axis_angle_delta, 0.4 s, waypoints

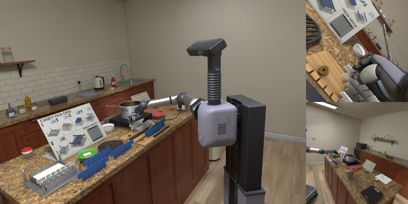R 489 -570 88, 12 -8 -99, 81 -57 15, 0, tips 12 33 103, 21 42 105, 5 43 105, -8 34 52. Base. Camera 428 969 657, -7 -96 -26, -99 10 -8

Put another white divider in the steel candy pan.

position: 0.0 0.0 4.6; rotation: -0.32 0.91 0.27 0.2; thumb: 0.4 2.9 -1.6; index: -0.6 -1.5 -0.7; middle: -0.1 -1.5 -0.9; ring: 0.0 0.0 -0.3
base: 0.0 0.0 0.0
